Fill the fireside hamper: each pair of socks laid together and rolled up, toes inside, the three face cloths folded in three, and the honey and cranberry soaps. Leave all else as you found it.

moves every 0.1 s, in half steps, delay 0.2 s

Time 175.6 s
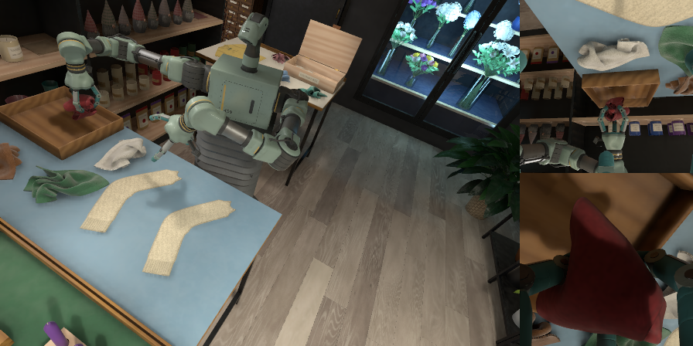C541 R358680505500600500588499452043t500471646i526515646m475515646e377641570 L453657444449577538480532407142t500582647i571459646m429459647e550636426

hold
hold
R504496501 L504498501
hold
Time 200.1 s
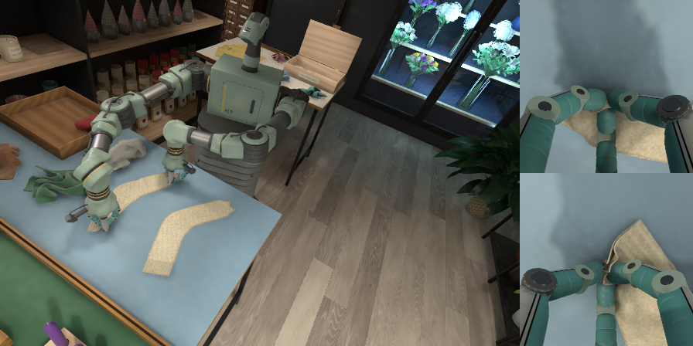C541 R419711389500600500456500590002t500490644i507504643m492504644e411649460 L460711451500600500489500401003t500510644i508496643m492496643e527640434

R504464501499500502500 L507464498m517510489
R507456501 L508458499
R514452499496498502500 L513454497
R519450495494500501500 L518450494i482509488
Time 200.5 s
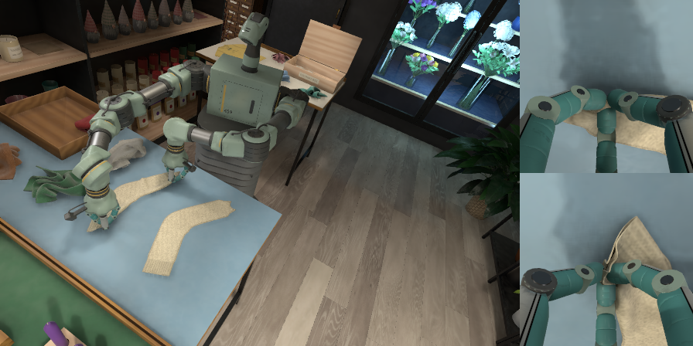C541 R419708389500600500456500590002t500490644i507504643m492504644e410648460 L460708450500600500489500401003t500510644i508496643m492496643e528638434

R522450492494500501500 L523450491
R523448491496500499500 L525450489
R525448492496500499500 L523450491
R525448492494500501500 L522450492t500486492
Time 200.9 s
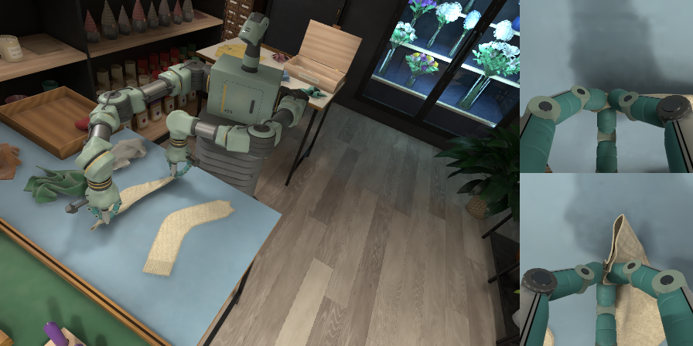C541 R422699388499600496455503589002t500490644i507504643m492504644e410643460 L463699449500600500489500401003t500510644i508496643m492496643e530632433

R524450494494500501500 L523450491
R525450492494500501500 L526450490
R529456490493500499500 L529454487
R534460487492500501500 L534460484
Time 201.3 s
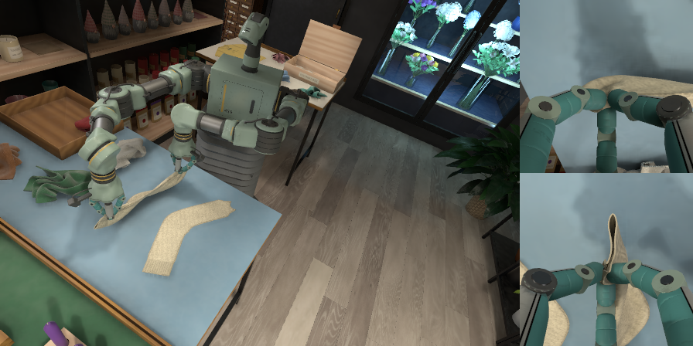C541 R426691385500600493455506589002t500490644i507504643m492504644e411638459 L467690447500600500489500401003t500510644i508496643m492496643e535626432

R537464484490500500500 L537466484
R540466483490500500500 L540466483
R540466483490500500500 L540466483
R538466485492500501500 L538468482
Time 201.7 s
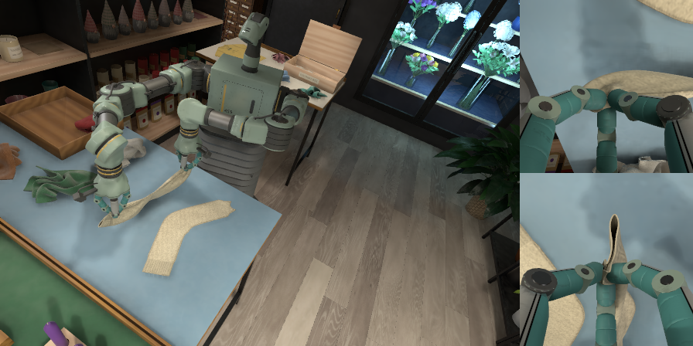C541 R431684382500599488455510589002t500490644i507504643m492504644e413635457 L473684444500600500489500401003t500510644i508496643m492496643e541620430

R537476487492500501500 L537476484
R536488485 L536488485
R534496487494500501500e530510483 L536496485
R534498484e535512482 L534500484
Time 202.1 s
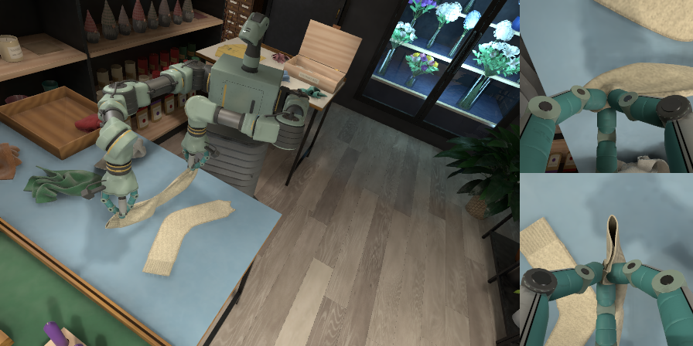C541 R438679379500599483455515588002t500490644i507504643m492504644e416632456 L479679441500600500489500401003t500510644i508496643m492496643e548616429

R534498487 L534498484
R531496487497500500500 L533494486
R524498494 L525498492
R511498499497500500500
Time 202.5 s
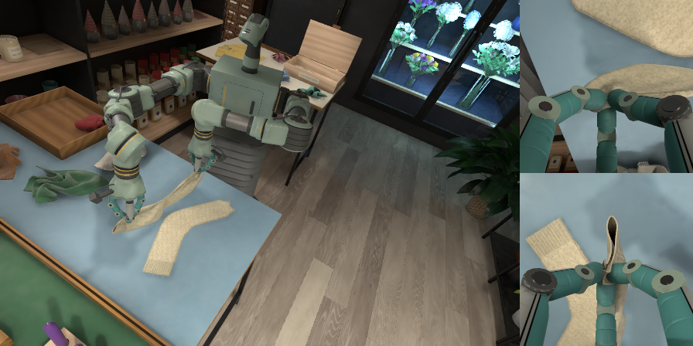C541 R443679376500598481455517588002t500490644i507504643m492504644e421634453 L484679438500600500489500401003t500510644i508496643m492496643e554616428

hold
hold
hold
hold
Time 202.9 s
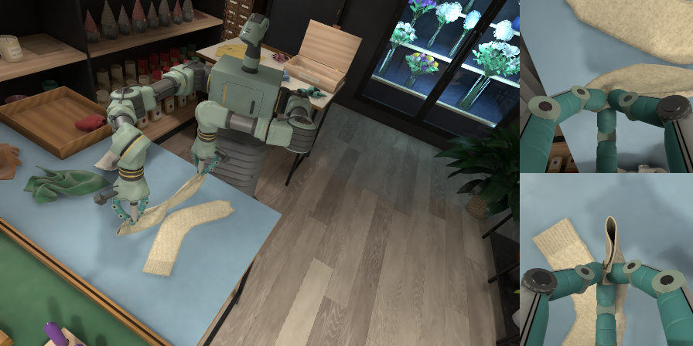C541 R446679375499598480455518588002t500490644i507504643m492504644e422634452 L487679436500600500489500401003t500510644i508496643m492496643e557616428

hold
hold
L500498503
hold
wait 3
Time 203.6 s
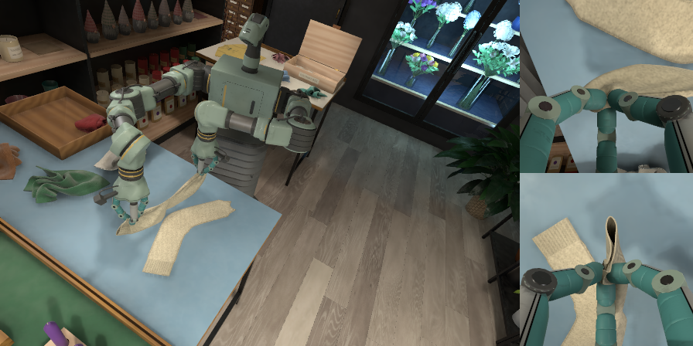C541 R446679375499598480455518588002t500490644i507504643m492504644e422634452 L487679436500600500489500401003t500510644i508496643m492496643e557616428

R508506499 L508508499
R517514496499500502500 L515516497
R522520492497500500500 L521522494
R522518492 L522520492
R521518494497500500500 L522518492
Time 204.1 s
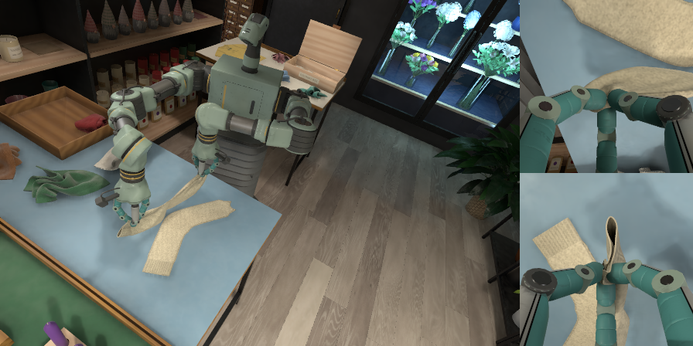C541 R447681374499598480455518588002t500490644i507504643m492504644e423635452 L488681436500600500489500401003t500510644i508496643m492496643e557617427

R521518494497500500500 L522518492
R525520492 L523520491
R527520489497500500500 L527522489
R530524489497500500500 L529524487
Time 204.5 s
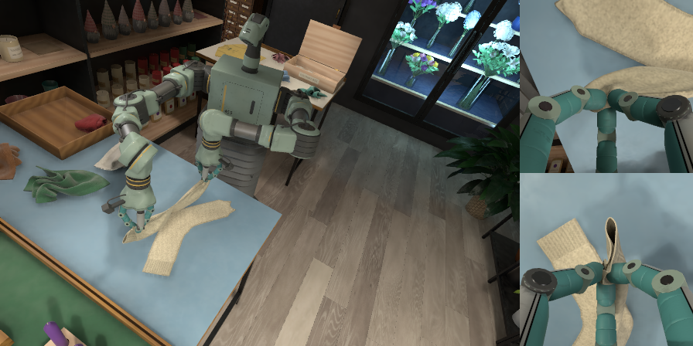C541 R451685372499598478455519587002t500490644i507504643m492504644e426637451 L492685434500600500489500401003t500510644i508496643m492496643e561620427

R529524490494500501500 L529524487
R526524490 L527524489
R522520492 L525522492
R522520492 L522522492
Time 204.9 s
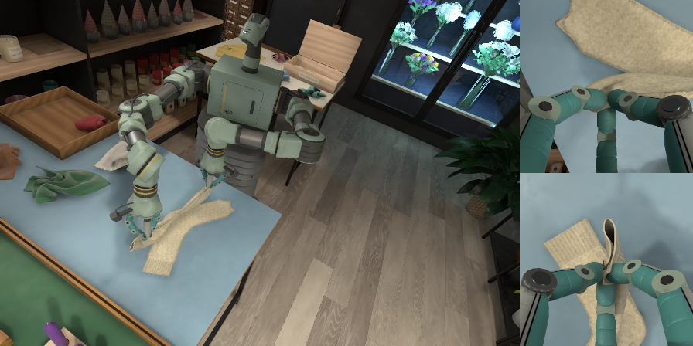C541 R456690370499597476455521587002t500490644i507504643m492504644e430640449 L497689431500600500489500401003t500510644i508496643m492496643e566623426

R521520494497500500500 L520520491
R521520494 L520520491
R521520494 L520520491
R522520492 L521522494
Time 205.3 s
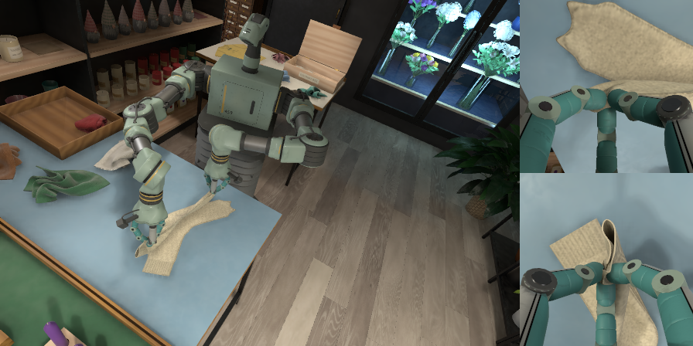C541 R460694368499597475455522587002t500490644i507504643m492504644e433643448 L501694429500600500489500401003t500510644i508496643m492496643e570626425

R519522493497500500500 L521522494
R521520494 L519522493
R518520494 L520520491
R521520494497500500500 L519520493
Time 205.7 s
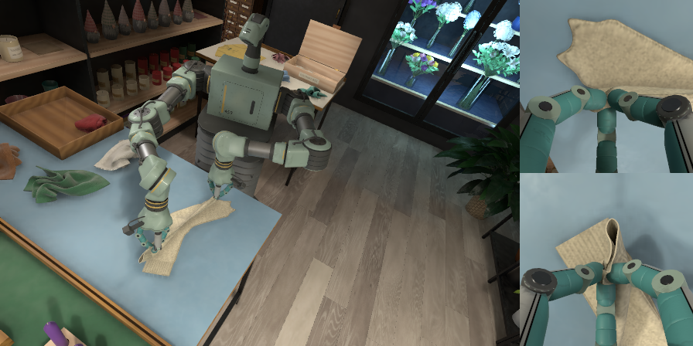C541 R463698366499597474455523586002t500490644i507504643m492504644e437645447 L504698428500600500489500401003t500510644i508496643m492496643e573628425

R521522494 L519520493
R519522495497500500500 L519522493
R517520496497500500500 L519522493
R517520496 L518520494
